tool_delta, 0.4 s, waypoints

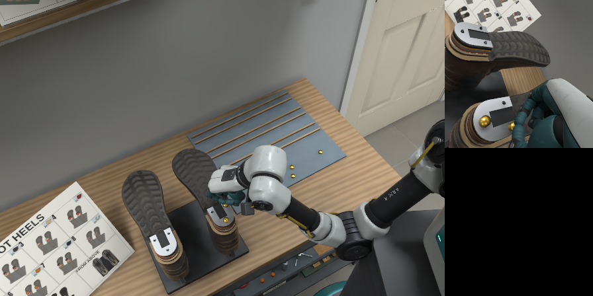R -61 915 495, -1 100 0, -95 -1 30, 0, tips 17 38 107, 20 51 108, 7 43 74, -10 40 66, -21 39 59. Base. Camera 1956, -6 81 59, 100 7 0

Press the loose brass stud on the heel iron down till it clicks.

R500499513t503517489i503485489m500500497r500500497l500500498 B500500500
